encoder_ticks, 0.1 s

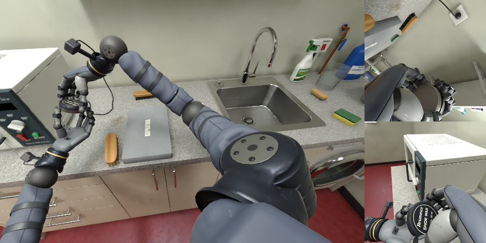R joints 55 36 -23 93 69 -80 33, 620 -179 258, -3 56 -82, 99 16 7, 73, tips 16 5 125, 21 91 126, 4 93 125, -12 89 122, -27 90 109. L joints 45 -4 -44 53 151 -43 66, 631 -171 234, 15 -48 87, -21 84 50, 60, tips 20 -8 124, 21 -81 125, 4 -85 125, -13 -81 122, -28 -79 109. Torso joints 760. Camera 100 -66 565, 43 -58 -69, -80 -60 0
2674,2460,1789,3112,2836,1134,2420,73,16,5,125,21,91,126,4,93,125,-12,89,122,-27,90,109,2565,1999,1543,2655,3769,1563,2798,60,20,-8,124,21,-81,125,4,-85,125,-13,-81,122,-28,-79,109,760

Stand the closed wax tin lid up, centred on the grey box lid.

2677,2460,1790,3108,2838,1133,2418,58,16,24,124,21,82,126,4,85,125,-12,86,122,-27,90,109,2564,2000,1542,2656,3769,1564,2799,45,19,-36,120,20,-68,123,4,-75,124,-13,-78,122,-28,-79,109,760
